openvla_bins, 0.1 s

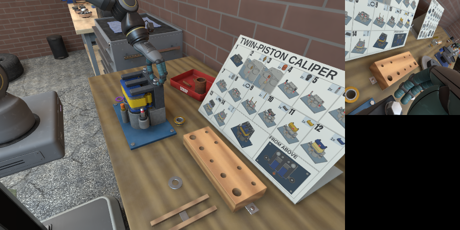R -50 -111 599, 3 79 61, 66 45 -60, 29, tips 13 18 104, 20 60 105, 5 61 105. Base. Camera 457, -3 -79 -62

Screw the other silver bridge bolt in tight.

127 128 128 128 97 105 94 128 128 128 128 128 128 128 128 128 128 128 128
